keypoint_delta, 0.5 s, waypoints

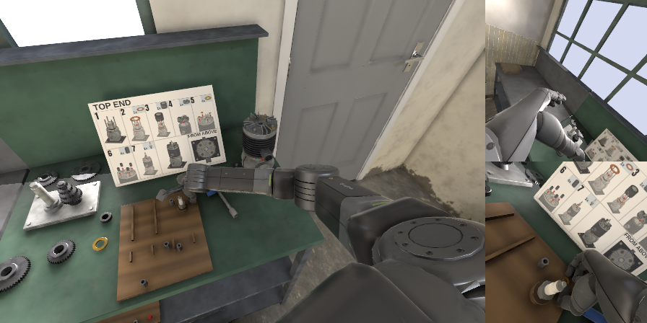R -187 669 485, 0 100 0, -54 0 84, 8, tips 18 30 107, 18 63 108, 7 43 74, -10 40 66, -21 39 59. L -453 42 -33, 7 43 90, 100 3 -9, 96, tips 15 12 123, 21 -106 124, 4 -106 125, -13 -107 122, -28 -104 102. Base. Head -34 45. Camera 1473, 0 71 70, 100 0 0

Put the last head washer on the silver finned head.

R500500500497501505504501494t500504500i501494500m500500500r500500500l500500500 L500500500 B500500500 E500500
